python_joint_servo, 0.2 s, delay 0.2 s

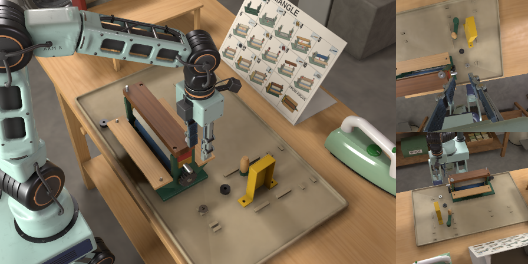R joints -21 3 -38 112 2 66 -22, 398 -104 252, 0 0 -100, 6 -100 0, 40. Torso joints 368. Base. Camera -9 -695 1112, 37 55 -75, 83 -56 0
arm.servo_j([-0.363, 0.049, -0.662, 1.947, 0.038, 1.156, -0.378])
arm.gripper.move(0.040)
torso.move(0.368)
base.move(0.000, 0.000, 0.000)

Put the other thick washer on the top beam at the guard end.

arm.servo_j([-0.301, 0.088, -0.670, 1.995, 0.062, 1.076, -0.756])
